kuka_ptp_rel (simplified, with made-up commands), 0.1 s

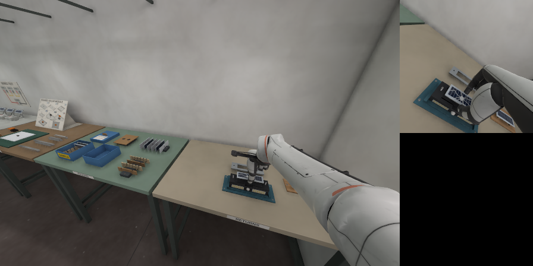R joints 0 -14 120 -19 42 2, 561 1 89, 2 0 -100, 99 -14 3, 20, tips 21 38 176, 21 96 178, 9 64 89, -14 60 80, -31 59 72. Torso joints 279. Base. Camera 31 171 576, 88 14 -45, 15 -99 0

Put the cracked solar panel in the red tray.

PTP_REL {A1 1.64, A2 0.66, A3 -1.92, A4 2.13, A5 0.74, A6 -3.67}
GRIP(4.9)
